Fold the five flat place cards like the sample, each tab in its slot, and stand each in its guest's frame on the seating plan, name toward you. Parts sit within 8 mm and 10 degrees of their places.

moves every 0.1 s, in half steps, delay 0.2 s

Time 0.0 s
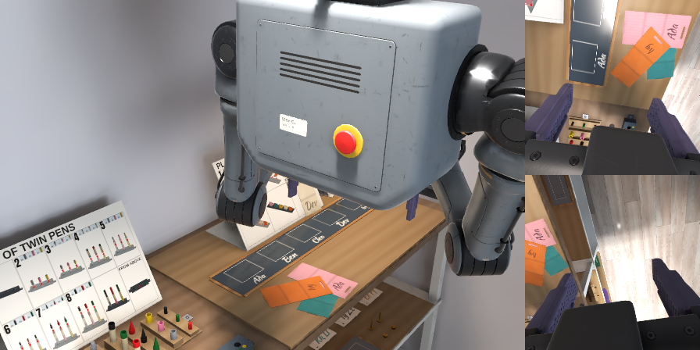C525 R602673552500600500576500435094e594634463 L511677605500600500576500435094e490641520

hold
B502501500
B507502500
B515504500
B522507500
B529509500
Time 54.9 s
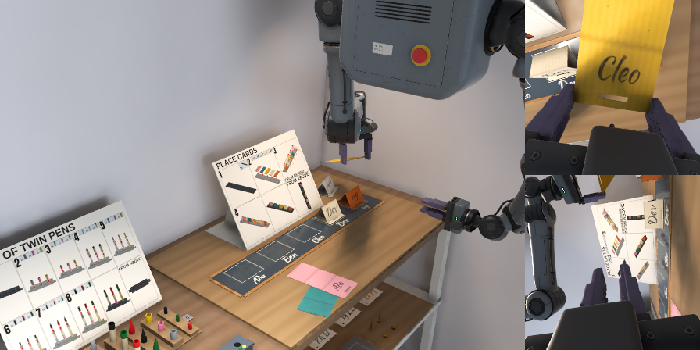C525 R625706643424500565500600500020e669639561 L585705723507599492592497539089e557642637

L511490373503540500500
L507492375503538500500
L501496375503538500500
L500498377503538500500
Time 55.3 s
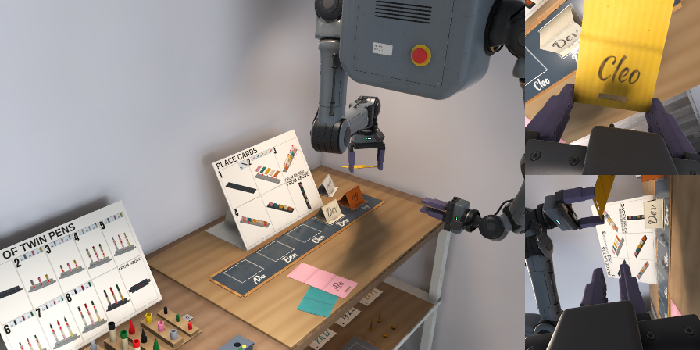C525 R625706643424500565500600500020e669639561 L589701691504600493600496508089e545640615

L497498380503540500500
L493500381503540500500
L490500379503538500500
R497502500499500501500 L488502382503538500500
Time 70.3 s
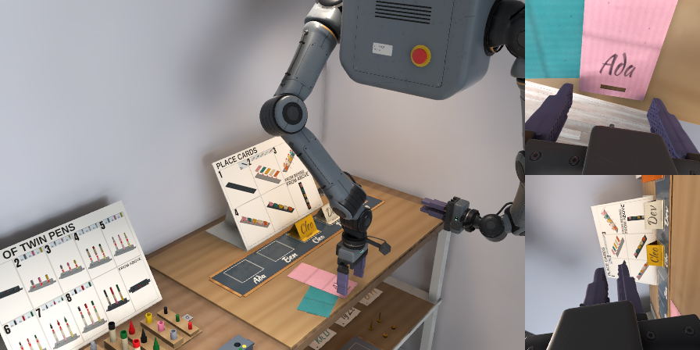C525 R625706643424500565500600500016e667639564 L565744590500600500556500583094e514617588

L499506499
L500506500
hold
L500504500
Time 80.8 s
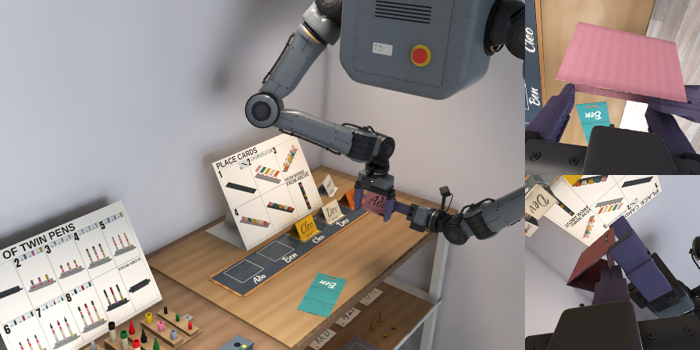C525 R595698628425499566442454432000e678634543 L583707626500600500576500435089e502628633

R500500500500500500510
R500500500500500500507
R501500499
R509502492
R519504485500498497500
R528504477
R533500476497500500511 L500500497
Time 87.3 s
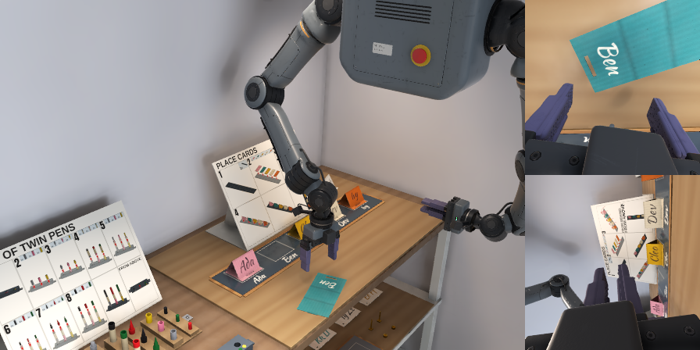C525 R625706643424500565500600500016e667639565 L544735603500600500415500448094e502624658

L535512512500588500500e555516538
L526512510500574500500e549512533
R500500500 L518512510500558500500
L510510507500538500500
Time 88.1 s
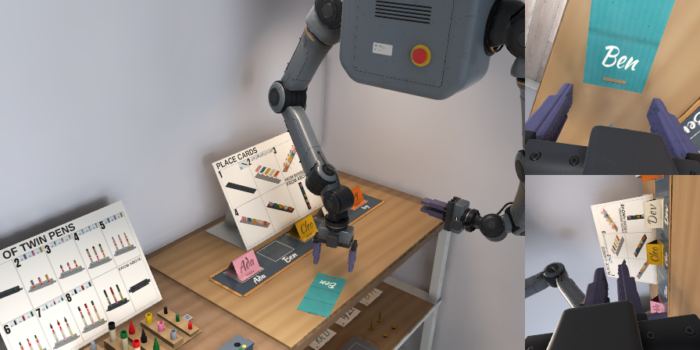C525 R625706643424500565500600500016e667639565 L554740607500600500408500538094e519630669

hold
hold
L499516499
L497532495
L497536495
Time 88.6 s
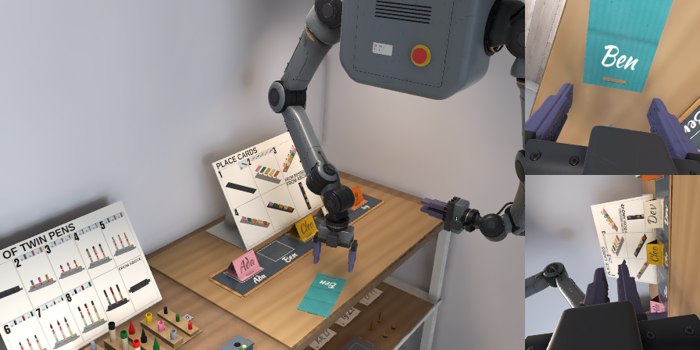C525 R625706643424500565500600500016e667639565 L554740607500600500408500538094e519630669

L497532497
L500524500
L503514500
L501508501
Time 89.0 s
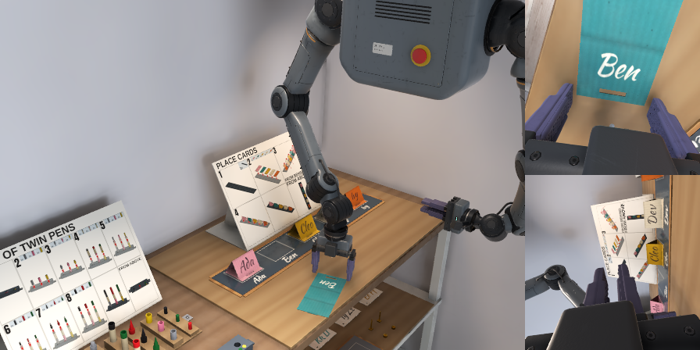C525 R625706643424500565500600500016e667639565 L554747607500600500408500538094e521632665

L500504500
L500504500
L500504500
hold
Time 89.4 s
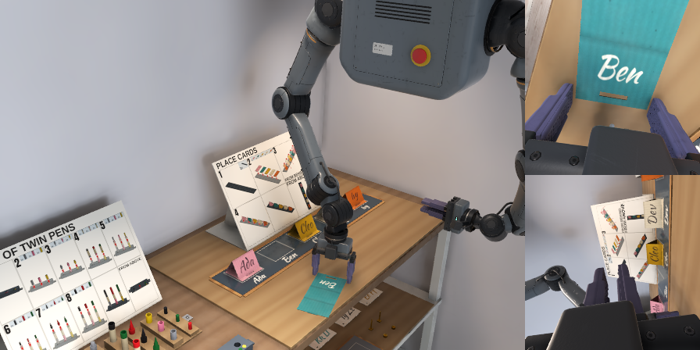C525 R625706643424500565500600500016e667639565 L554749607500600500408500538094e522633664

L499502501500502500497
L499504501
L500504500500500500500
hold
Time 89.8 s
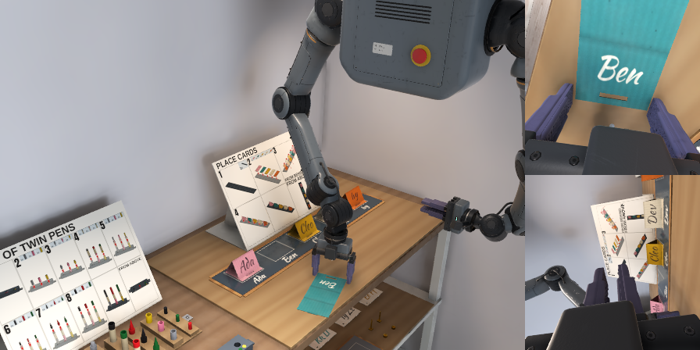C525 R625706643424500565500600500016e667639565 L554750607500600500408500539094e522633664

hold
L500504500500500500497
hold
L499504501500500500497
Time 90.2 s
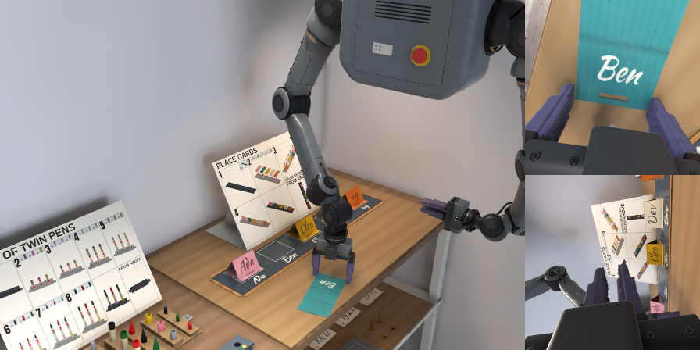C525 R625706643424500565500600500016e667639565 L554750607500600500408500539091e522633664

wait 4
L499496501
L500486503
L503470503
L504456504500498500500
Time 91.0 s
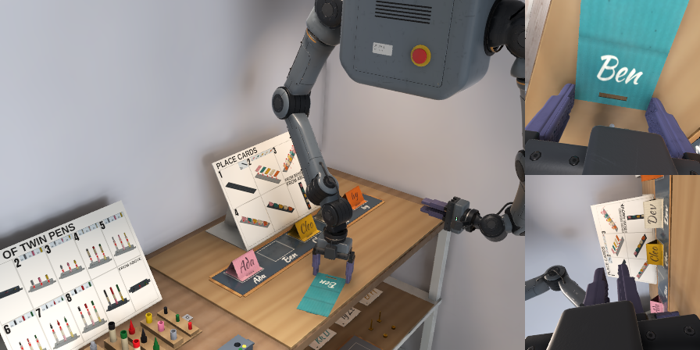C525 R625706643424500565500600500016e667639565 L554749607500600500408500539090e522633664

L503440511500492500500
L502426518500484500500
L500426530500470500500
L498432538500454500500
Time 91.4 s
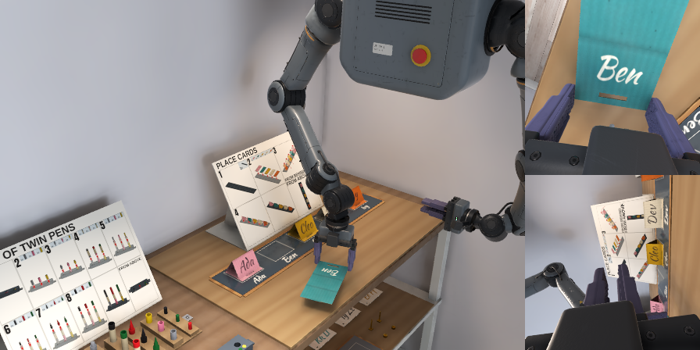C525 R625706643424500565500600500016e667639565 L555738608500600500406500535090e519629669

L492438542500434500500
L487444542500420500500
L488452540500414500500
L493458534500414500500
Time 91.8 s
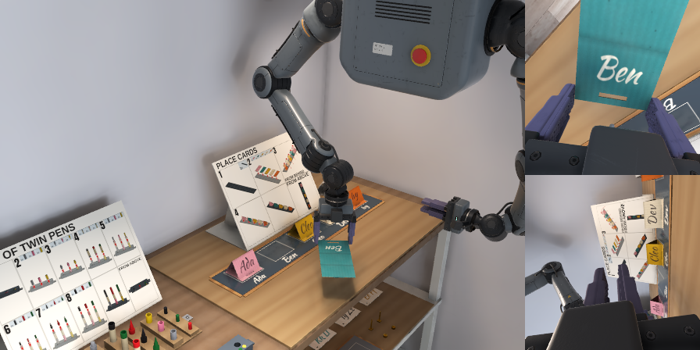C525 R625706643424500565500600500016e667639565 L553723617500600499400500494090e507620675

L501464525500416500500
L507470519501416501500
L516476515501414501500
L523480510500414500500e485496481
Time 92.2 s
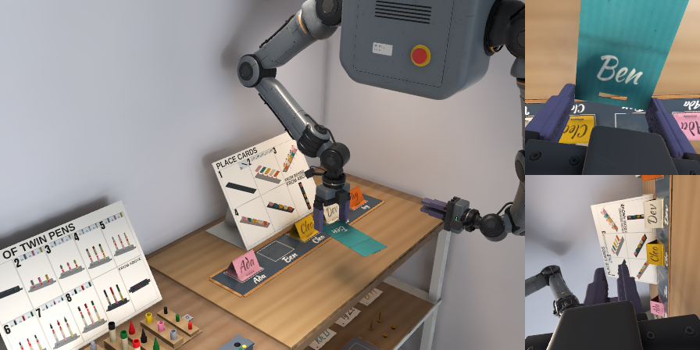C525 R625706643424500565500600500016e667639565 L552714623500600499420500441090e496611674

L533482505501416499500e489506474
L541484502500416500500e491516459
L551488500500416500500e494524444
L560490502500416500500e500532431
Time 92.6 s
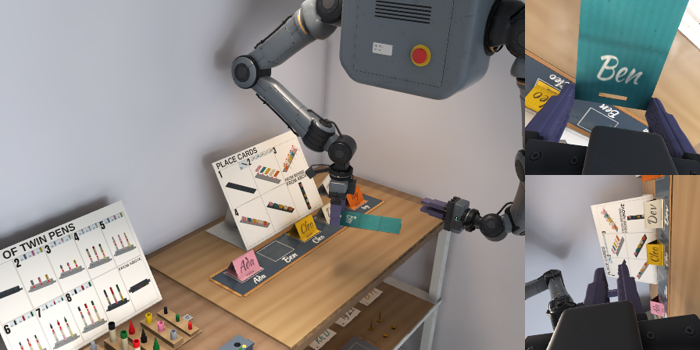C525 R625706643424500565500600500016e667639565 L557709626500600500473500404090e492610669

R493500502 L566492498500414500500e511540424
R483500501 L569494498500416500500e526546432
R468500509 L562496499500430500500e534542450
R459500519 L553498504500446500500e535534467
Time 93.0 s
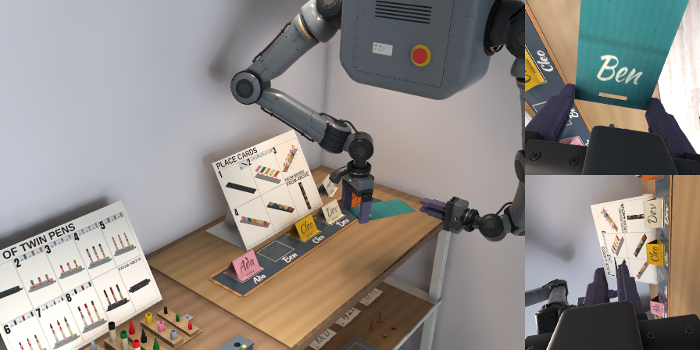C525 R625706643424500565500600500016e667639565 L570707626500600500537500407090e492617654

R459500525 L537498506500464500500e527524481
R470500522 L524500503501480499500e519516490
R481500515 L511500499501490499500e511508497
R489500509500500500484 Le504502501
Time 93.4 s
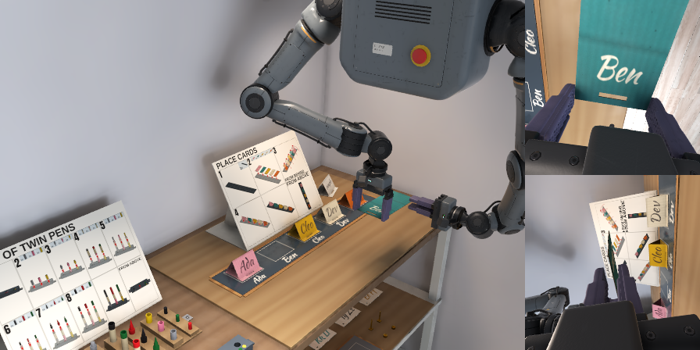C525 R616706647424500565500600500016e662640565 L582706626500600500574500433090e498625645

R495502503
R499500501
hold
hold
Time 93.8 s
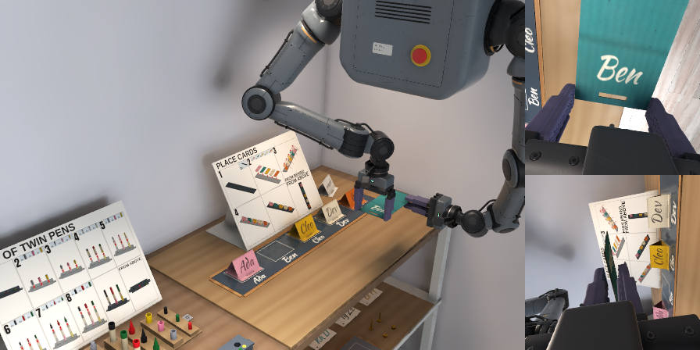C525 R614706649424500565500600500009e660640567 L583706626500600500576500435090e500626645

hold
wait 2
L500500500499500501510
hold
hold
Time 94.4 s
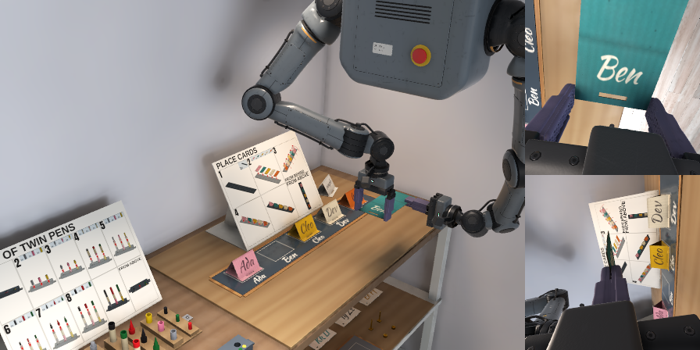C525 R614706649424500565500600500000e660640567 L583706626501600500576500435090e500626645

R499500501
hold
hold
R504498504
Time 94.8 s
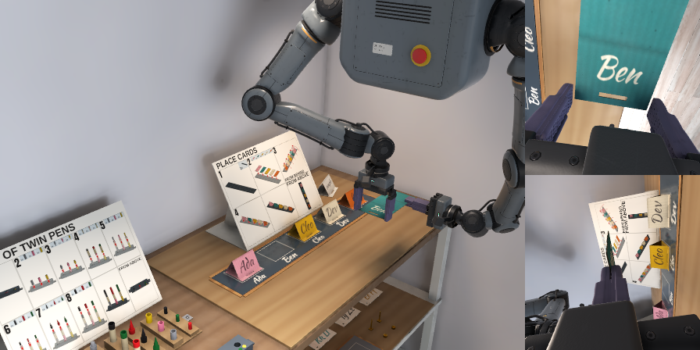C525 R614706649424500565500600500000e660640567 L583706626500600500576500435094e500626644

R509496511
R512496513
R506498508
R503498503 L500500500500500500491
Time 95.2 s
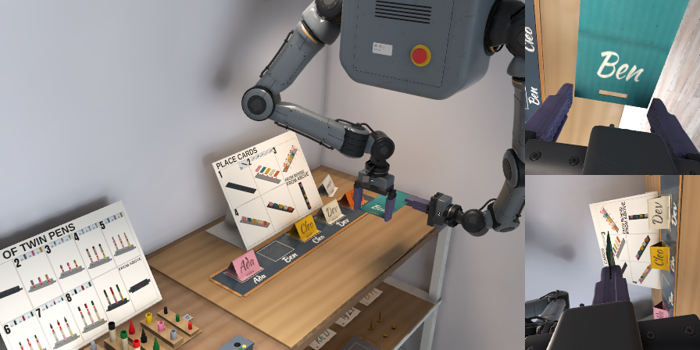C525 R615706650424500565500600500000e661640568 L583706626500600500576500435094e500626644

hold
hold
hold
hold
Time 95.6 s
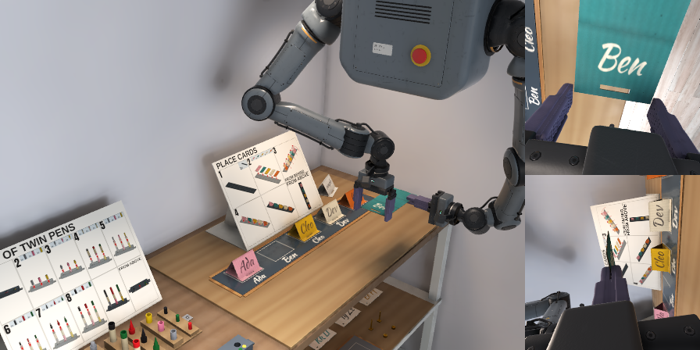C525 R616705651424500565500600500000e662640569 L583706626500600500576500435094e500626644

L500500500500500500492
hold
hold
R500498500503500497500 L500500500500500500504
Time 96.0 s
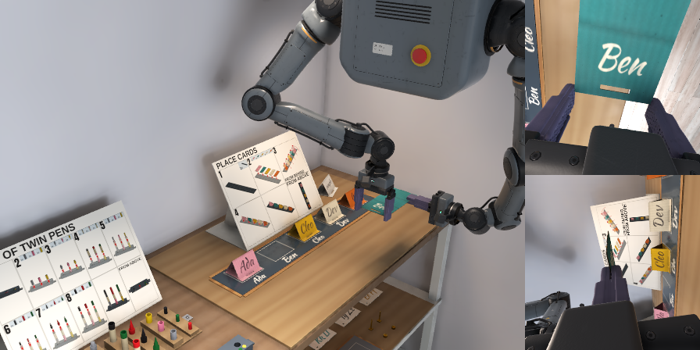C525 R616705651424500565500600500000e662640569 L583706626500600500576500435089e500626644

R500494500509500492500
R500490500522500482500
R500484500535502470500
R497476497549502458500
R494468495565500445500
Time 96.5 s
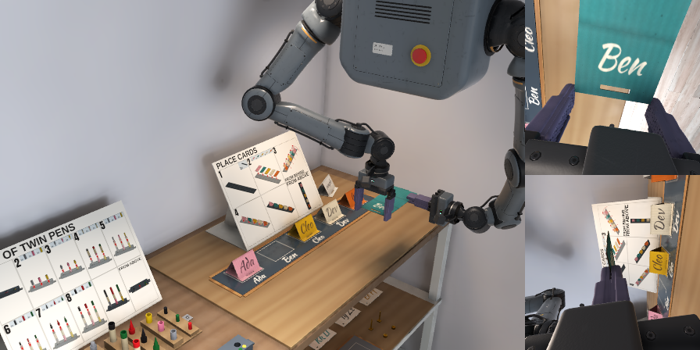C525 R616704651424500565507599509000e662640566 L583706626500600500576500435089e500626644

R492466491573500436500
R489468488577502435500
R486472482578502433500
R483474483578502433500 L500500500
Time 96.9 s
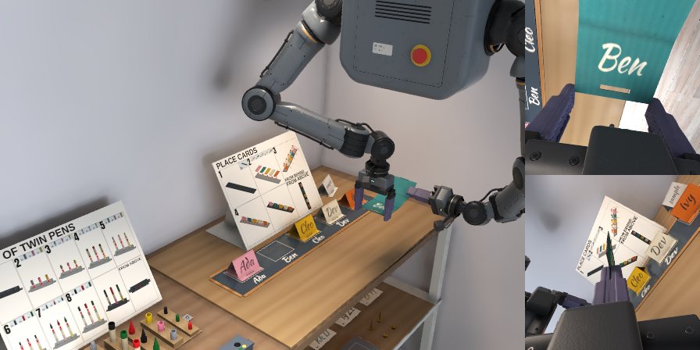C525 R615698650424500565543575550000e663640554 L583706626500600500576500435089e500626644

R482480478578500433500
R480484477578500433500
R480488477578500433500
R477492474578500433500
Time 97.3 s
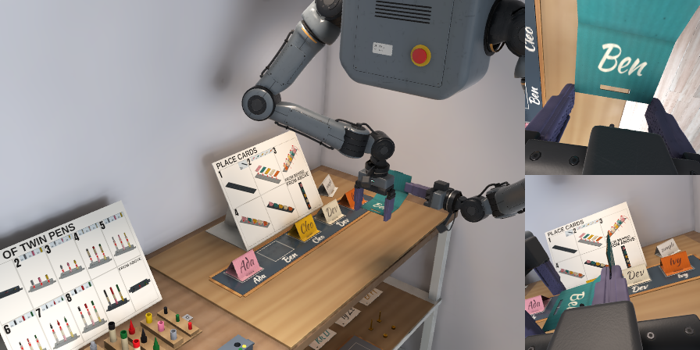C525 R611693647424500565565515575000e667639544 L583706626499600500576500435089e500626644

R477494474578500433500
R477498474578500433500
R479502476577500432500
R477504474577498432500
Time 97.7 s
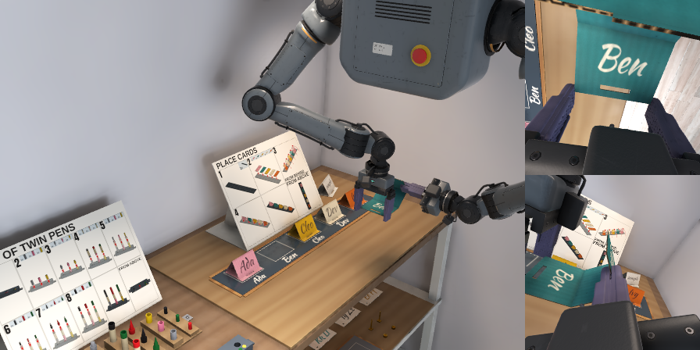C525 R606690641425500566549432555000e672636539 L583707626499600499576500435089e500626644

R477506474577498432500
R479510476578500433500
R479514476576500433500
R482516478569500438500
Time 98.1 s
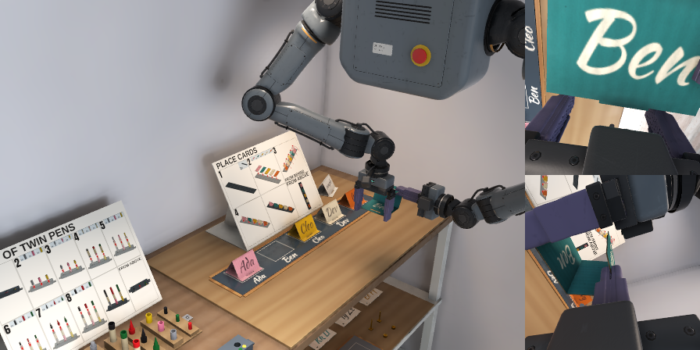C525 R602691635424500565502400502000e676634538 L583706626499600499576500435089e500626643

R485516481559500449500
R486516485549498458500
R490514491535498470500
R495510493521500479500
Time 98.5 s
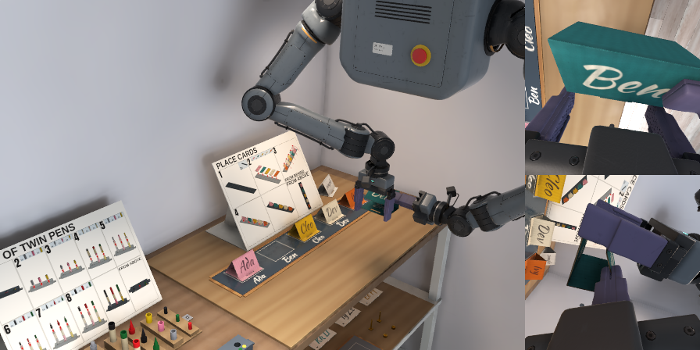C525 R598694630425499566460421453000e678633540 L583706626500600499576500435089e500626644

R497506495511500488500
R499504499
hold
hold
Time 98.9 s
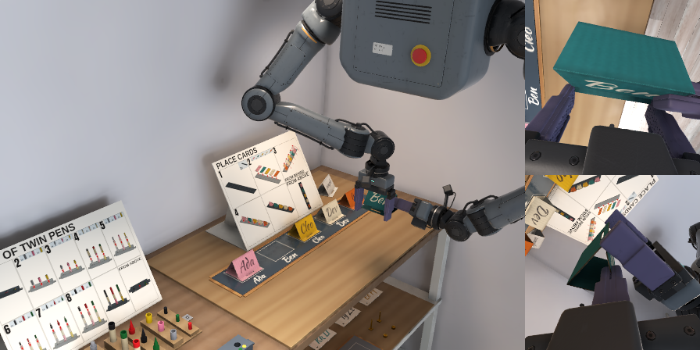C525 R596696628424500565448440439000e679634541 L583706626500600499576500435089e500626643

hold
hold
R499504499505500494500
R497506497509500490500
R496506496512500489500
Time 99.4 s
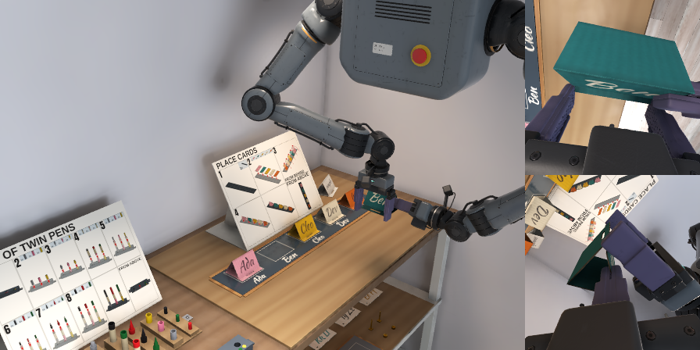C525 R596696628424499565448440439000e678634541 L583706626500600499576500435089e500626643

R497506497513500488500
R499504499508500491500
hold
hold
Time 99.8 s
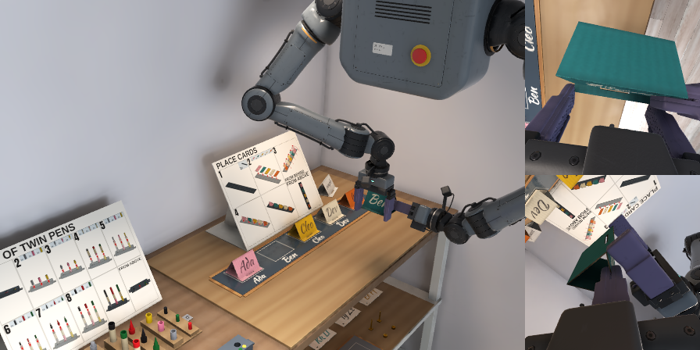C525 R595697628424499565444450434000e678634542 L583706626500600500576500435089e500626644

R500502500499498499510
R500502500500498497507
R504502496
R512502489499500499500
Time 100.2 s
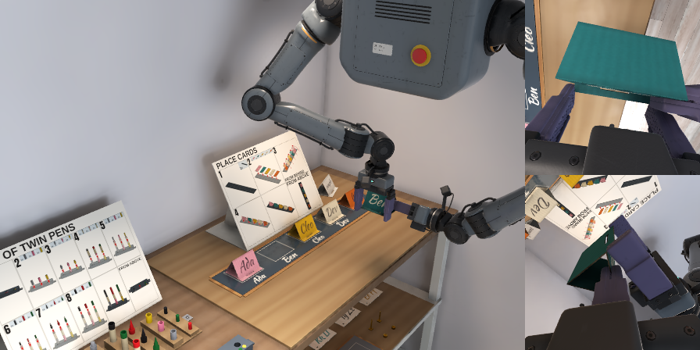C525 R595697628424499565443451433000e678634542 L583707626500600500576500435089e500626643

R523502480
R528500474500500500500
R527500476500500500511 L497502497
R519500485 L492502491
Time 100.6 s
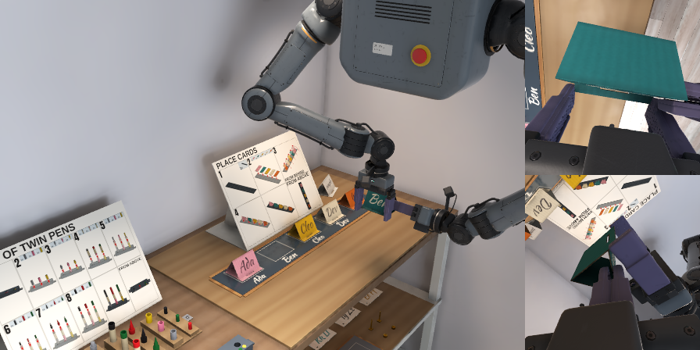C525 R598698625424500565443452434005e680633541 L583706626500600500576500435089e500626644

R513500488 L481506483
R515498486 L469512472
R519500482 L452522460500496500500
R522500482 L437532457500490500500e481482510
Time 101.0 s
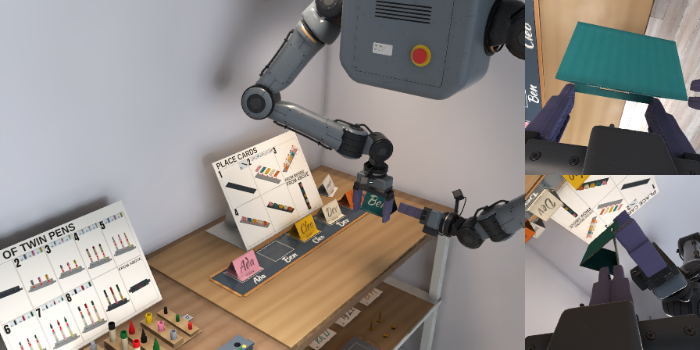C525 R603698621424500565443452434005e683631538 L581707624500600500576500435089e499625646

R520500483 L424540465499476501500e465474485
R520500483 L419548476499460501500e452464460
R516500485 L419552492497442500500e447456448
R512500489 L418550507497424500500e450452448
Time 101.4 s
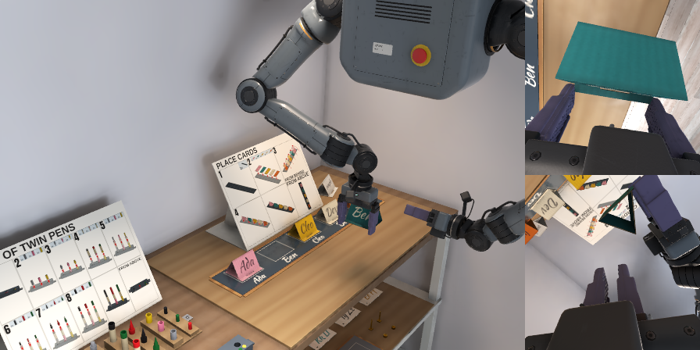C525 R607698618424500565443452434016e685629535 L568714616499600500582500443089e495621647

R508500494 L418550520497414500500e458456451
R505500494 L421548529497412500500e466460457
R504500496 L425546535497412500500e477468460
L426546541497412500500e485474463
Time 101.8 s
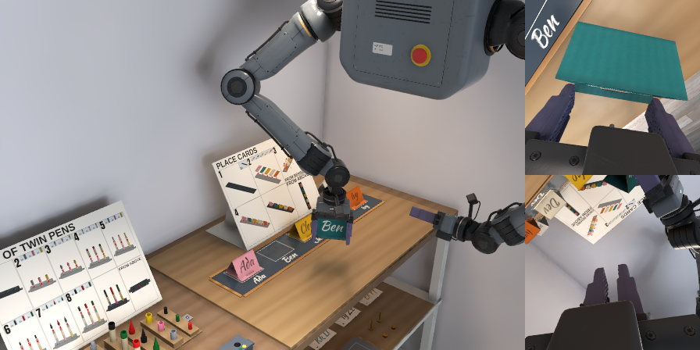C525 R610698615424500565443452434016e687627534 L550725616500600497600500494089e484612636

L429544544499420499500e490482469
L433542545499432499500e496492478
L441538542499452499500e502500489
L452534535499470499500e506506500
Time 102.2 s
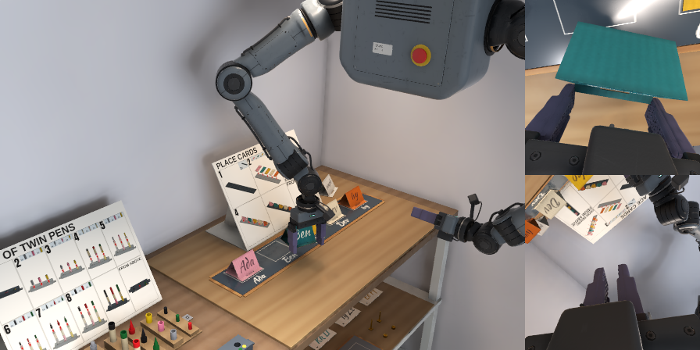C525 R611698614424500565443452434016e687627534 L534736625503600496583500556089e481606627

L465532527499484499500
L476530521500494500500
L488524513
L495518506
